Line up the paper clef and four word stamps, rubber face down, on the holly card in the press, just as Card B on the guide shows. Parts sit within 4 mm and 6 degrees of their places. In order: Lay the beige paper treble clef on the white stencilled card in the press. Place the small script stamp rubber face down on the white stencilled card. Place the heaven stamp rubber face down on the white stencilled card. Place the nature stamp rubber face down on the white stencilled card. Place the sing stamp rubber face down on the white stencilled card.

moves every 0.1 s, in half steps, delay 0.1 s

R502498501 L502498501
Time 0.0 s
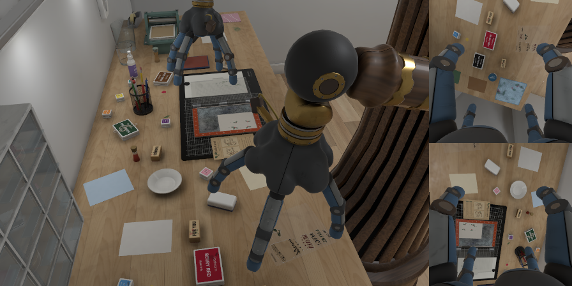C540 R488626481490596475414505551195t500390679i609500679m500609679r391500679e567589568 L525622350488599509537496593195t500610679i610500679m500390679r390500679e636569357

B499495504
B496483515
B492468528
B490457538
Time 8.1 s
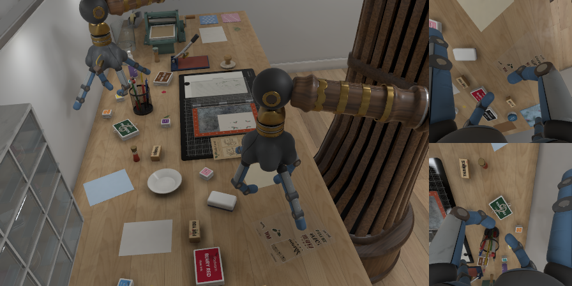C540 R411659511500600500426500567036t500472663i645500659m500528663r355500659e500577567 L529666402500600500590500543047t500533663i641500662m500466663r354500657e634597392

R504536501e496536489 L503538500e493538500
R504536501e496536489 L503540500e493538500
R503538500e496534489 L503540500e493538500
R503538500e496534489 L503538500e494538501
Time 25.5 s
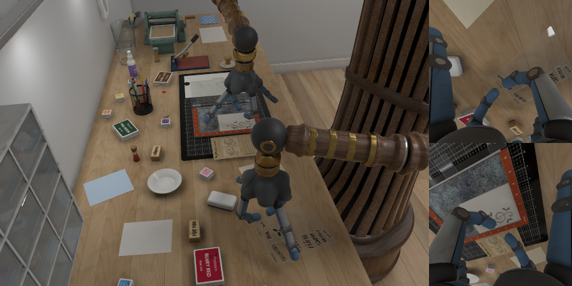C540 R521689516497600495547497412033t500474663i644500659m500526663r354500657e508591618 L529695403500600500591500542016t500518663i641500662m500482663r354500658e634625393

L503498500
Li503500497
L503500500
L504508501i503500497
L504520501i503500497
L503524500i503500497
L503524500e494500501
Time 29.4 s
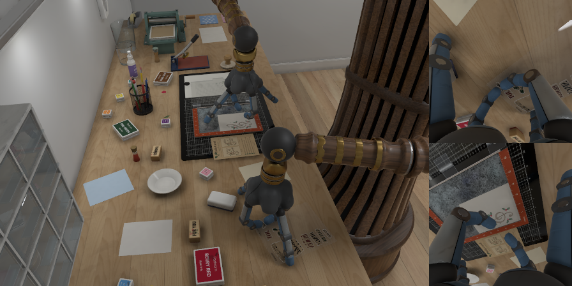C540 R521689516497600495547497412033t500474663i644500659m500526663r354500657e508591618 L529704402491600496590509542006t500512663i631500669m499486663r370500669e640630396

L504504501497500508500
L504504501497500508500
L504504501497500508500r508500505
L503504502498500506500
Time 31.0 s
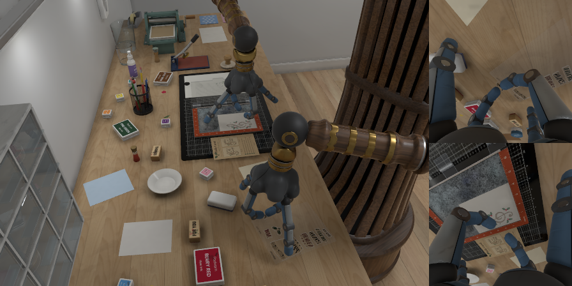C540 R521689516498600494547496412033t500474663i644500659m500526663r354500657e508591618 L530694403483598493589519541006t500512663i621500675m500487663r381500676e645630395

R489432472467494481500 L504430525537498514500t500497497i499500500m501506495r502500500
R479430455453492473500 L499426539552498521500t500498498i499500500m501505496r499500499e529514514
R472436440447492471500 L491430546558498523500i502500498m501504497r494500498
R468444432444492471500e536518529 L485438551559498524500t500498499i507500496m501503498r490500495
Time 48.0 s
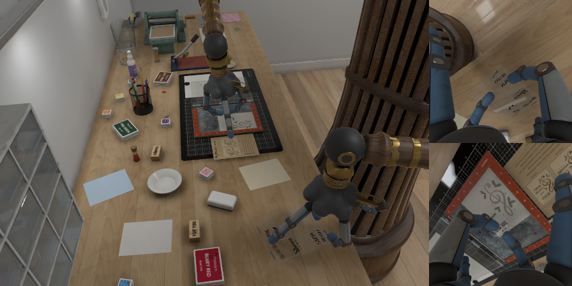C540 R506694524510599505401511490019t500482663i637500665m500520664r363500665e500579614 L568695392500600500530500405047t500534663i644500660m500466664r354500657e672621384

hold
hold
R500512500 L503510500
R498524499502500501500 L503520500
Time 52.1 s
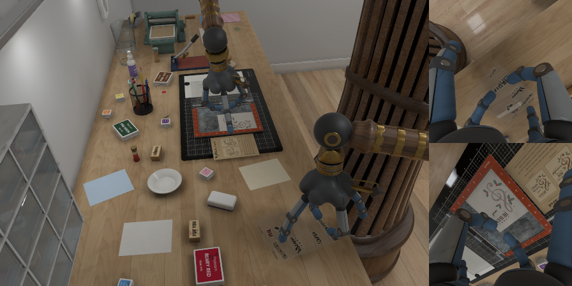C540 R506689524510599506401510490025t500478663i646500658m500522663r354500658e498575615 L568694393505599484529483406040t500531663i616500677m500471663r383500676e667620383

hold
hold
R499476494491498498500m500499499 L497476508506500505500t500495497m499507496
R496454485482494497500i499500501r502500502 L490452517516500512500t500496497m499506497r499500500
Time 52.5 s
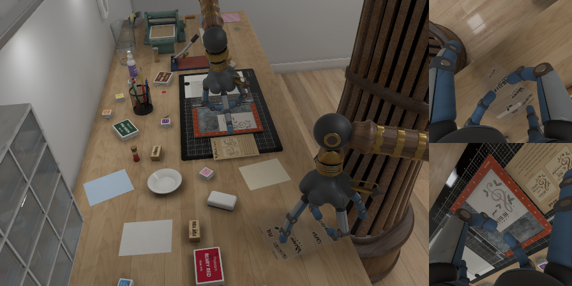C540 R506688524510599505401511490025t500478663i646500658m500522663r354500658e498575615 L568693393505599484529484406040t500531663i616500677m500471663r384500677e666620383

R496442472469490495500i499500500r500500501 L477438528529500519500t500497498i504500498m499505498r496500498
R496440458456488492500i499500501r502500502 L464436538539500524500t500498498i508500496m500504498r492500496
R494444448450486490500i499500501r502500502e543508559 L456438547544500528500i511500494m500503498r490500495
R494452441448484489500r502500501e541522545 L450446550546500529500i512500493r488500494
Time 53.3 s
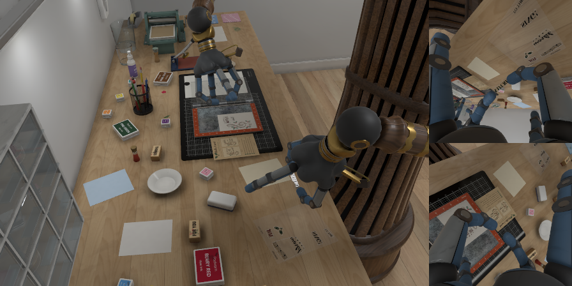C540 R504666500526582448407507464024t500478663i644500659m500522662r361500663e513580633 L548669413470586540523548415040t500532663i633500668m500471663r367500668e671628392

R501472428449484492500e545602479 L442466559546500529500i505500496r495500496
R501476428448486489500e544608463 L442470559547500530500i504500497
R503478425448486489500i499500501 L441472561545500530500r496500497
R507478423449486492500 L439474562545500530500i502500499
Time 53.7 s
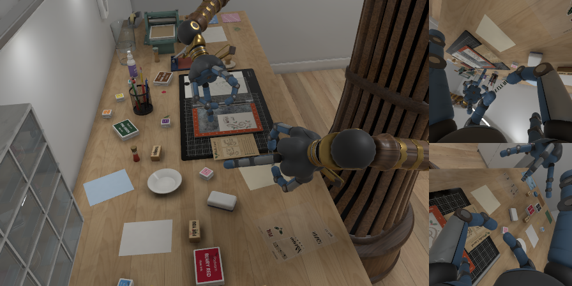C540 R503660486537559428412498453024t500478663i642500660m500522662r359500662e522600629 L536662425456564563511574433040t500532663i638500664m500471663r363500666e667637403

R511480421449486492500 L440476565546500529500
R512484419450486490500 L439480567546498529500i501500499
R516488417452486492500e519578393 L439482569544498528500e454526556
R520490418454486491500e512562392 L441486571540500527500e454518546
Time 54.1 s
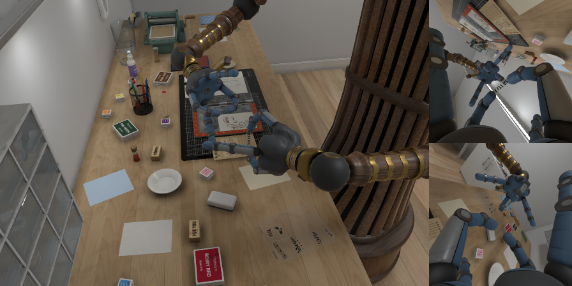C540 R505654466551521416418483446024t500478663i642500661m500522662r359500662e531623611 L520655441445524580491594466040t500532663i640500662m500471663r359500662e658644416

R523492435466490495500e510542413 L453492557530498520500m501501499e461510533
R523496455480496497500e509526444 L470496545519498511500
R515496479491500498500 L487496525508498506500
hold
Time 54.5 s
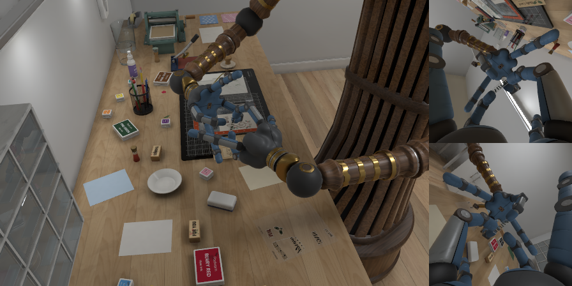C540 R510653453557500418421474445024t500478663i641500661m500522662r359500662e533633593 L510652453444501583479597485040t500532663i641500662m500471663r359500662e650647423

R502498501
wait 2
L503500500
hold
L506498499
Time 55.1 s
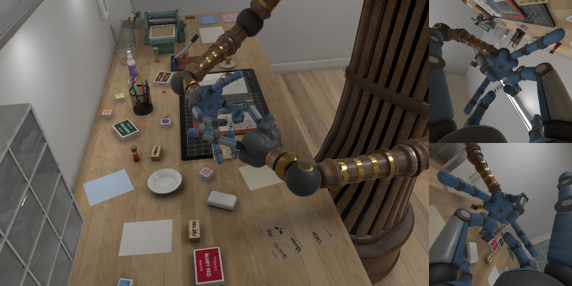C540 R510653453556500417420474446024t500478663i641500661m500522662r359500662e533633592 L510652453443500582479597485040t500532663i641500662m501471663r359500662e650647424

L506498499502500501500
hold
hold
hold
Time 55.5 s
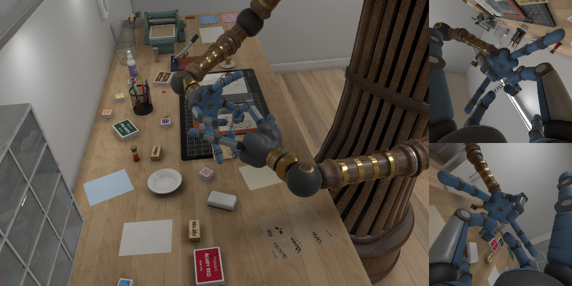C540 R510653453556500417420474446024t500478663i641500661m500522662r359500662e533633592 L510652453443500582478597486040t500532663i641500662m501471663r359500662e650648425

R506498499t500505500i505500496m500496500r495500495
R506496499499498502500
R506496499t500505500m500496500
Rt500505500m500496500
Rt500505500m500496500
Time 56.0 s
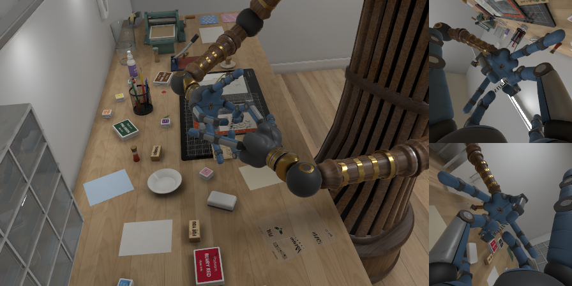C540 R510652453557500418421473445016t500482663i646500657m500518662r359500662e533633592 L510652453443500582478597486040t500532663i641500662m501471663r359500662e650647425

Rt500505500m500496500
Rt500505500m500495500
Rt500505500m500495500
Rt500500499m500499499
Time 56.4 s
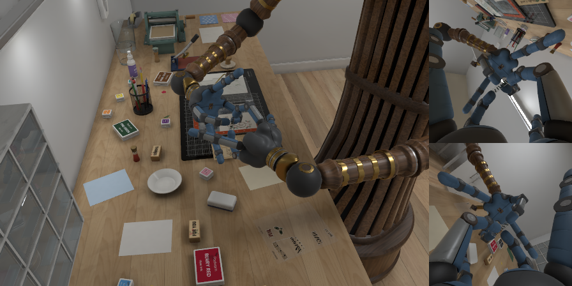C540 R510652453557500418421473445007t500488663i646500657m500514663r359500662e533633592 L510652453443500582478597485040t500532663i641500662m501471663r359500662e650647425

Rt500501498i497500502m500498497r497500497 Lm499501500
Ri496500503r498500498
Rt500503499i496500503m500496498r499500499
Ri494500505
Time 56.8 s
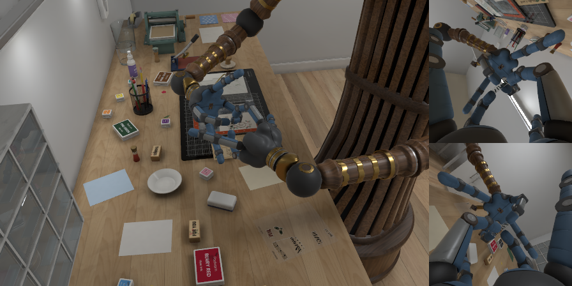C540 R510652453557500418421473445007t500488663i643500660m500514663r361500663e533633592 L510652453443500582478597485040t500532663i641500662m500471663r359500662e650647425

L502500501r499500499
R503500500 Lt500501500m500499500r499500500
Lt500502500m500498500
R502498504502500501500 L505498496498500499500t500503500m500497500r499500499
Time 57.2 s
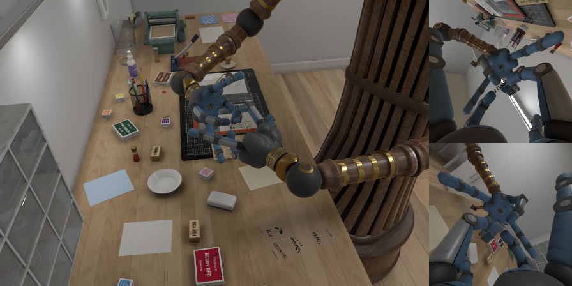C540 R510652453557500418421473445006t500488664i638500664m500514664r362500665e533633592 L510652453443500582478597485041t500532663i641500662m500471663r360500663e650647425

R495498521508504503500 L519498481499494492500t500503502m500497500
R486500539514506505500 L533502462498488486500t500501500i502500499m500497500r498500499
R487502555521510508500e497472565 L546504454497484478500i503500497r497500497e532520558
R493506564528514509500e498462583 L550508450495478469500t500499499i503500497m500498500r497500497e516526596
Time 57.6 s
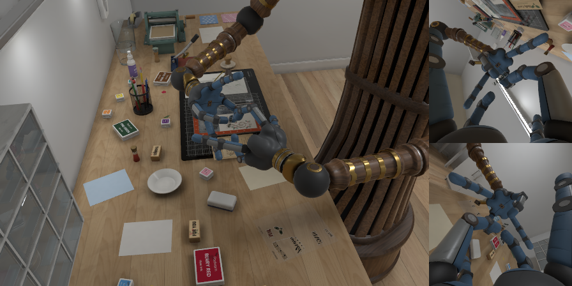C540 R508653457555505417420475446006t500488664i638500665m500514664r362500665e534632597 L513653448439504579485597484047t500535664i642500661m500468663r358500662e654649428

R496510569533514509500 L551514448494474464500i502500498r497500497e497526615
R501516570536516512500 L552518446495472459500i503500497
R505518571538516513500 L554520443495470456500i503500497r497500497
R509520572541518512500 L555522442493468455500i503500497r497500497
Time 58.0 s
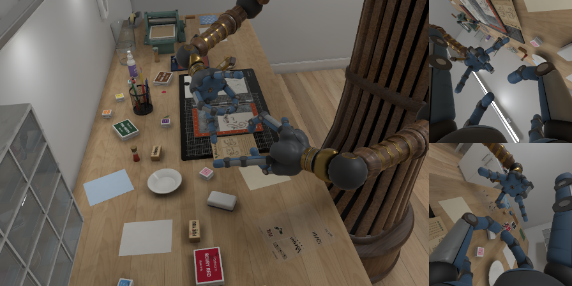C540 R507656472543530415415481450006t500488664i637500665m500514664r362500665e534622617 L524656436429524566514597480048t500534663i641500662m500466663r359500662e655655454

R512524571541518512500 L557526443493468452500i503500497
R515524568541518512500e470402565 L557528443493468452500i503500497r497500497
R517524567543518512500e462398552 L554528443493466452500r497500497
R517526567543518512500 L553530445493466452500i503500497r497500497
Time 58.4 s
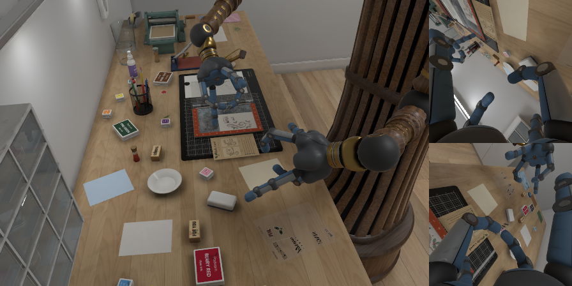C540 R508662486530555422411487457006t500488664i637500665m500514664r362500665e531603635 L534662424427548548546587484048t500534663i639500664m500466663r361500663e649654468

R519530566543518512500 L552532446493466452500i505500496
R520532564543518512500 L552534446494466451500r495500496
R519534561542520514500 L550536450494466451500r494500495
R519536559542520514500 L547538450493466452500i505500496
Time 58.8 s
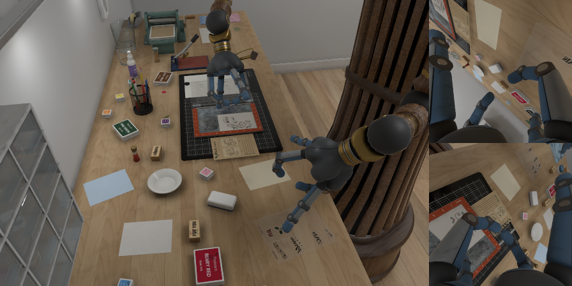C540 R511669502514579441406491466006t500488664i637500665m500514664r362500665e527589642 L545670411438574527576565497048t500534663i638500664m500466663r363500665e651655466

R520540557545520513500 L544540453493466452500i504500496r495500496
R520544554545520513500 L544544453493466452500r495500496e531494404
R520548550545520513500 L540548455493468452500i504500496r495500496e531488391
R518554546545520513500 L538556458493466452500i503500497r496500497
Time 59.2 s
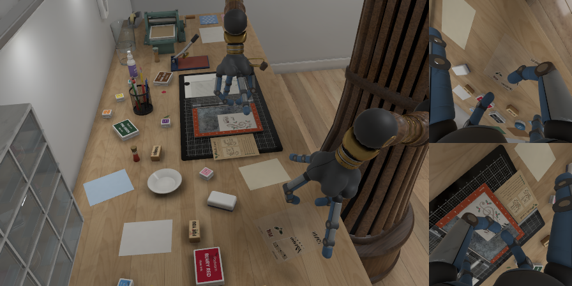C540 R515680517496596471403490480006t500488664i637500665m500514664r362500665e526591639 L557681399468594508593530520048t500534663i642500661m500466663r358500661e655654451

R517556535541518512500 L528554469495470459500i503500497
R511550523530512507500 L518548479497478470500
R509536512518506503500 L510534490497488483500i503500497
R506518505 L506514499i503500497
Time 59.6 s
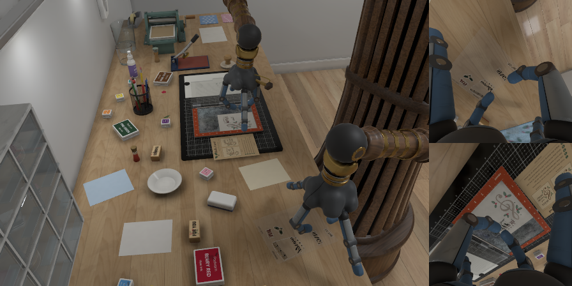C540 R517692526486599499402486489006t500488664i637500665m500514664r362500665e521600628 L564693391497600500592502540048t500534663i641500662m500466663r355500658e657651434

Li503500497
Li503500497
L503500500500500500500i503500497
hold
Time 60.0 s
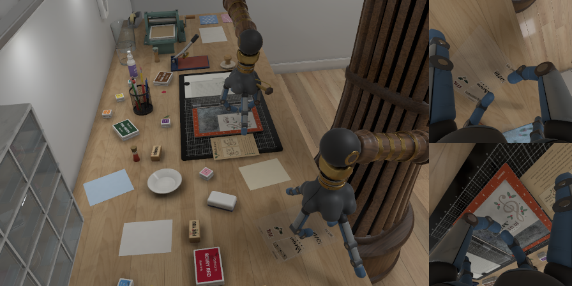C540 R518694527486599502402486490006t500488664i637500665m500514664r362500665e521601626 L565695391500600500591500542048t500534663i638500664m500466663r355500658e656651434

hold
Li506500495
R503498500
hold
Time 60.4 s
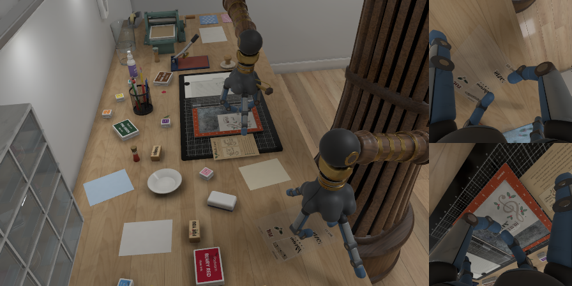C540 R518694527486599503402486489006t500488664i637500665m500514664r362500665e521601626 L565695390500600500591500542048t500534663i638500665m500466663r355500658e656651433

Li505500496
Li505500496
R501500498 Lt500499500i506500495m500502500
R500510500502494501500 L502500501500502500500t500493500m500507500
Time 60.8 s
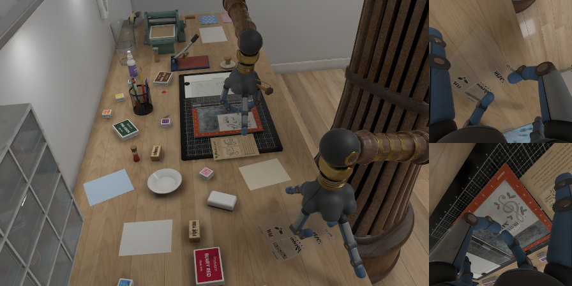C540 R518694527486599503402486489006t500488664i637500665m500514664r362500665e521601626 L565695390500600500591500542048t500534663i642500661m500466663r355500658e656651433

R502520501502488501500 L502502501500504500500t500489500m500512500
R502518501502490501500 L502504501500506500500m500512500
L503502500500506500500t500494500m500506500
L503502500500506500500t500495500m500505500
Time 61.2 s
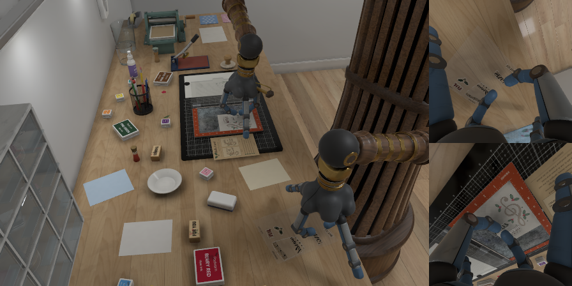C540 R517698527485599503402486483006t500488664i637500665m500514664r362500665e520601625 L564696391500600500592500539026t500523663i646500658m500477663r355500658e656651433

L502502501500506500500t500498499i499500501m500502498r501500500
L502504501502506501500t500499500i500500499m500502500r499500499
L502504501502506501500t500499499i499500500m500502499r499500499
L502502501499506502500i498500502m500502499r499500499
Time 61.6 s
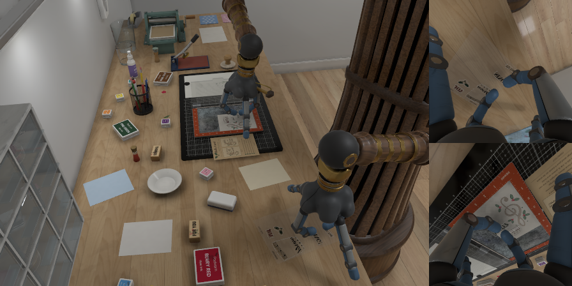C540 R517697527485599503402486483006t500488664i637500665m500514664r362500665e520601625 L564696391500600500594500534021t500521663i645500659m500480663r358500661e656651433

L503502502499506502500t500499500i503500497m500501500r497500497
L503502502500506500500t500499500i503500497m500501499r498500498
L502504501t500500501i504500496m500500501r496500496
L502516501500502500500t500499499i503500497m500501499r497500497
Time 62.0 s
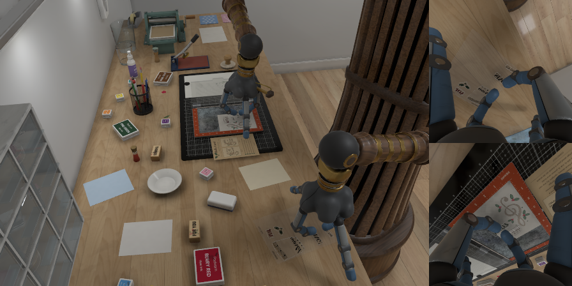C540 R517697527485599503402486483006t500488664i637500665m500514664r362500665e520601625 L564697391500600500595500530018t500519662i641500662m500481662r358500662e657651434

L503528500t500500501i503500497m500500501r495500496
R503508500 L503530500t500499500e504500501
R503520500 L502524501i503500497e504500498
R502520501 L502516501i506500494r496500496
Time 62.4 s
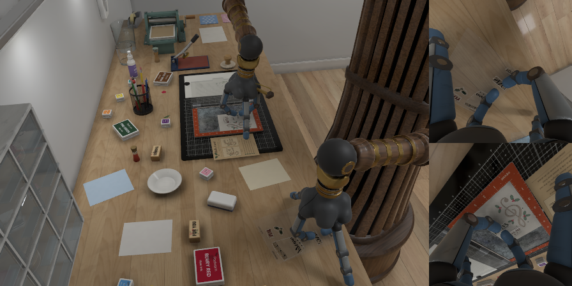C540 R518699527485599503402486483006t500488664i637500665m500514664r362500665e520602625 L564703391500600500596500530018t500519663i639500663m500481663r357500660e657651435

R502512501 L503510500
L503506500
R503500500 Lr496500496
Lr497500497
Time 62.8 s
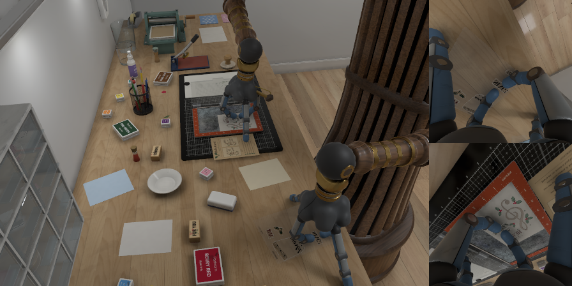C540 R517701527485599503402486483006t500489664i638500664m500514664r362500665e520603625 L564705391500600500596500529017t500518663i640500663m500481663r357500661e657651436

hold
hold
R504498498500498500500 Lr497500497
R506498499 Lt500501500
hold
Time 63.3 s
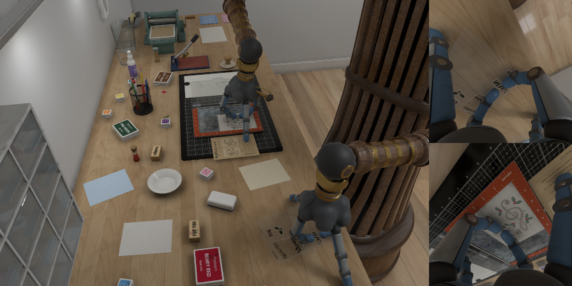C540 R517701527485599502403486483006t500489664i638500664m500514664r362500665e520603625 L564705391500600500596500530017t500518663i640500663m500481663r358500661e657651436

R503500500 Lr497500497
hold
Lm501499500r497500497
Lr497500497
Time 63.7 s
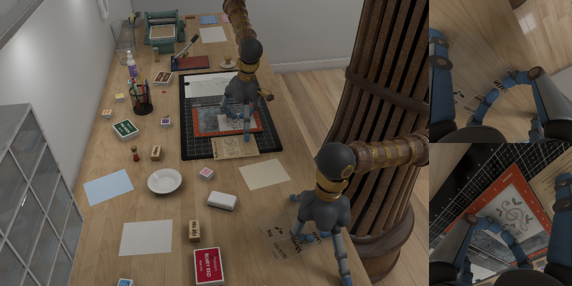C540 R518701527485599502403486482006t500489664i638500664m500514664r362500665e520603625 L564705391500600500596500530018t500519663i640500663m500482663r360500662e657651436

Lr494500494
hold
L503496500t500499500r493500493
L503492500t500499501r494500494
L503492500m499500500
Lr497500497
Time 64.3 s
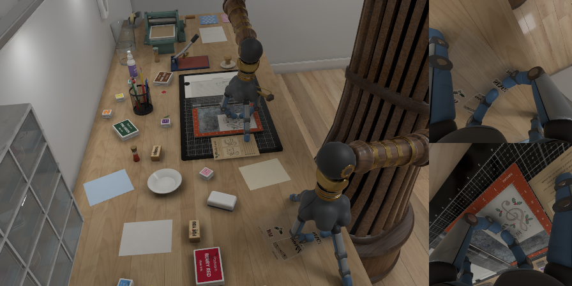C540 R518701527485599502403486482006t500489664i638500664m500514664r362500665e520603625 L564704391500600500596500530018t500519663i640500663m501481663r360500662e657651436

L502498501
Lt500501499r497500498
L503502500r497500497
L503508500r495500496
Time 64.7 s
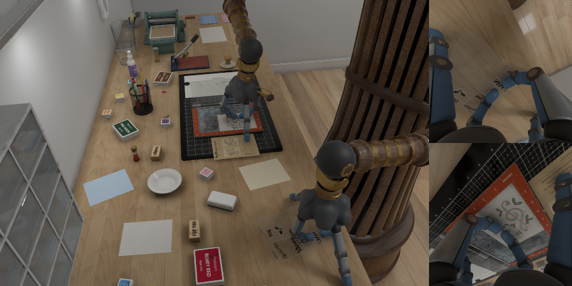C540 R518701527485599502403486482006t500489664i638500664m500514664r362500665e520603625 L564704391500600500596500530018t500518663i640500663m500481663r361500664e657651435

Lr495500495
hold
L503500500
hold
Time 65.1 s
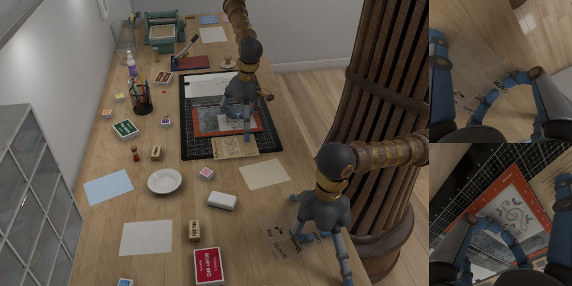C540 R518701527485599502403486482006t500489664i638500664m500514664r362500665e520603625 L564705391500600500596500530018t500519662i640500663m500481663r356500659e657651436

Ri499500501r495500496 Lt500499500m500501500
Rt500501499i501500499m500497498 Lt500496500m500505500
Rt500498499i505500496m500499498 L503502500
R503498500t500496499i508500493m500501499r495500496 Lt500496500m500505500
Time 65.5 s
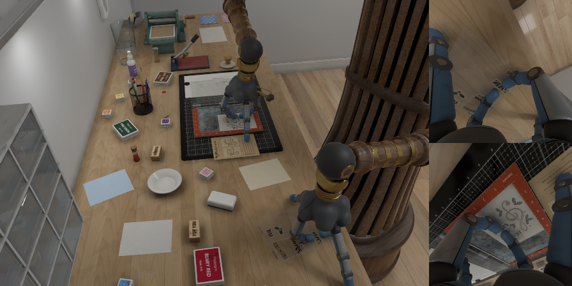C540 R518701527485599502403486482006t500489664i638500664m500514664r359500662e520603625 L564705391500600500596500530014t500517662i640500663m500483663r354500657e657652436

Rt500496499m500502499r496500496 L502500501t500496501m500504501
Rt500497500 Lt500501500m500500501
Ri502500498r496500496 L503500500t500499498i505500496m500503497r501500502
R502494501r497500497 Lt500498497i502500498m500505496r504500504
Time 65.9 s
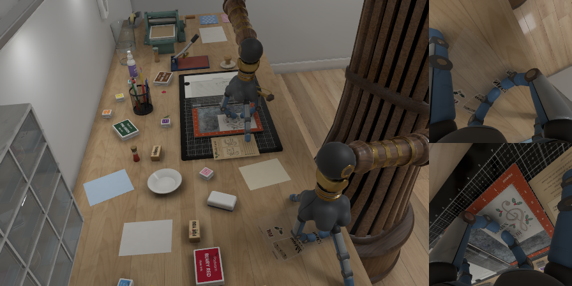C540 R518701527485599502403486482012t500484663i645500658m500516663r358500661e520603624 L564705391500600500596500530009t500515663i640500663m500486663r354500657e657651436

R502490501 Li499500500m500504497r506500505
R503482500 L503500500501500498500t500496498i497500502m500505497r508500506
R503474500r497500497 Li497500502m500506496r508500506
R500468500e488484499 L503500500501500496500t500495497i497500502r508500506
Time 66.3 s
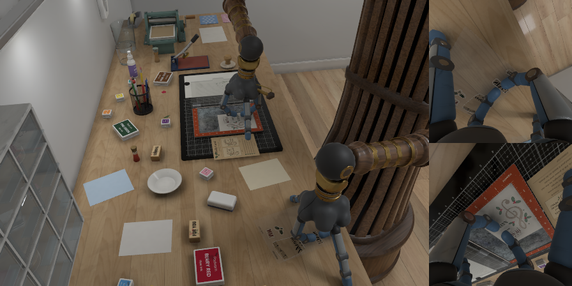C540 R518699527485599502403486482013t500484663i646500657m500516663r359500662e520602625 L564705391500600500596500530009t500515662i638500665m500486662r360500662e657651435

R500464500r497500497 L502500501502500491500i497500502m500508495r508500506
R501462498r497500497 L500500500502502491500t500494496i496500503m500509494r508500505
R503464500r497500497 L500502500502502491500i496500503r508500505
R502474501r497500497 L501502498502500491500i496500503r508499505
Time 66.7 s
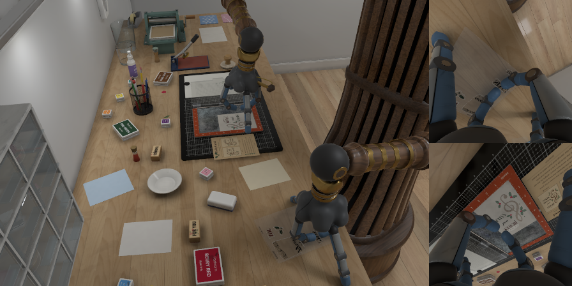C540 R518691527485599502403486482013t500484663i646500657m500516663r361500664e518599626 L564705391506600502595494529009t500515663i634500667m500486663r365501666e656650430

Rr497500497 L501502498503500490500r508499505
L501502498504500488500
Rr495500496 L500502500504500488500i496500503r508500505
Rr494500495 L500496500
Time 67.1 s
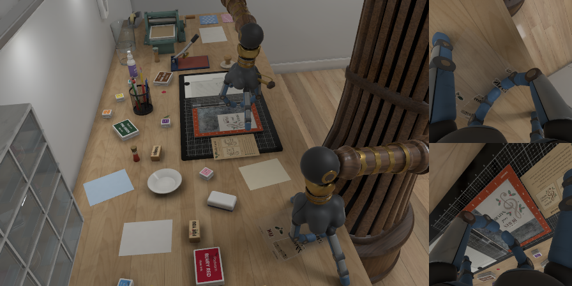C540 R518689527485599502403486482013t500484663i646500657m500516663r363500665e518598626 L564704391513599504595486529009t500515663i633500668m500486663r367500668e653647423

L502490501
R503498500r495500496 L503480500500500500500t500493495i497500502r508500505
Rr495500496 L503468500r509500505
L503462500r509500504
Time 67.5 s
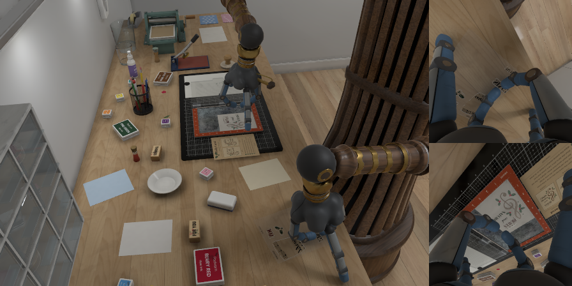C540 R518689527485599503403486482013t500484663i646500657m500516663r360500663e518598626 L564702391516599505594483529009t500515663i630500671m500486663r374500672e651646421

Rr496500496 L502462501e503484462
L502474501i499500500r505500502e505480456
Rr498500498 L504490498
Li498500501
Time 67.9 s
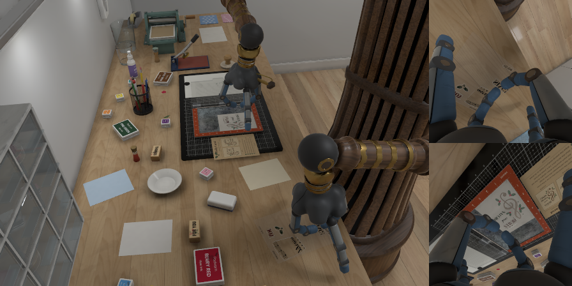C540 R518689527485599503403486482013t500484663i646500657m500516663r355500658e518598626 L564695391516599505594483529009t500515663i628500672m500486663r384500676e652643415

Li495500503
hold
hold
R502476494495500494500t500495500m500505500 L495476504505502506500t500494496m501507495e501494486
